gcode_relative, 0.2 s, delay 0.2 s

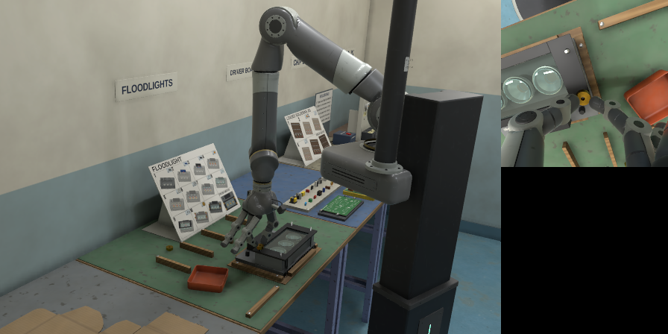R 353 206 115, 0 0 -100, -5 100 0, 13, tips 0 -19 176, 30 125 157, 0 17 178, -30 119 162. Base. Camera -790 1114 830, 76 -57 -31, -59 -81 4

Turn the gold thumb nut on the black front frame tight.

G91 G1 X-0.6 Y-0.3 Z0.2 A0.1 B0.0 C21.3 S0.0
M100 (thumb) 0.0 3.5 0.2
M100 (middle) 0.0 -5.3 -0.1
